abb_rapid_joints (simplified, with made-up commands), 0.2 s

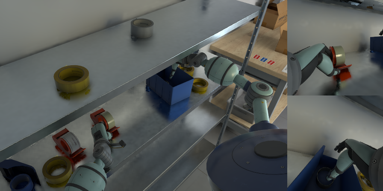R joints 101 66 -96 69 -92 34 -156, 715 -518 127, 42 19 -89, 89 -25 37, 93, tips 15 -7 124, 24 101 125, 6 101 125, -10 41 66. L joints 70 29 -78 99 14 -38 95, 654 -52 34, 34 -63 -69, -87 7 -49, 15, tips 15 -26 124, 15 -68 126, 6 -45 63, -10 -43 56. Torso joints 378. Camera 3 425 887, 53 -57 -63, -72 -70 3
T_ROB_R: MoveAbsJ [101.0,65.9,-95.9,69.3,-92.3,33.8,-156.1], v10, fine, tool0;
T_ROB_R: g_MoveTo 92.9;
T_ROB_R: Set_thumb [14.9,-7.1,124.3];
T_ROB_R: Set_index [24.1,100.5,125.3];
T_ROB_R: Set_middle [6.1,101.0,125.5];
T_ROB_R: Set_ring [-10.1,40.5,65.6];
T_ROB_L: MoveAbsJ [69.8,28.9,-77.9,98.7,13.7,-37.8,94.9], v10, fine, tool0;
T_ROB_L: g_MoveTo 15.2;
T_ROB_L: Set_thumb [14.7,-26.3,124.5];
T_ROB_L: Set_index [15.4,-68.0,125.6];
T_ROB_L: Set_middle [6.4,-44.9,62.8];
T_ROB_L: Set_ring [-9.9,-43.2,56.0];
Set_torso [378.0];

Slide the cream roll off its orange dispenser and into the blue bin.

T_ROB_R: MoveAbsJ [103.5,66.6,-93.5,72.2,-92.6,35.4,-154.9], v300, fine, tool0;
T_ROB_R: g_MoveTo 95.6;
T_ROB_R: Set_thumb [14.9,-9.6,123.8];
T_ROB_R: Set_index [24.2,103.0,125.3];
T_ROB_R: Set_middle [6.0,103.1,125.5];
T_ROB_R: Set_ring [-10.2,40.5,65.7];
T_ROB_L: MoveAbsJ [69.9,28.8,-78.1,98.6,14.1,-37.8,94.8], v10, fine, tool0;
T_ROB_L: g_MoveTo 0.0;
T_ROB_L: Set_thumb [18.2,-48.2,117.5];
T_ROB_L: Set_index [18.4,-45.1,118.5];
T_ROB_L: Set_middle [6.5,-44.4,63.0];
T_ROB_L: Set_ring [-9.9,-42.9,56.0];
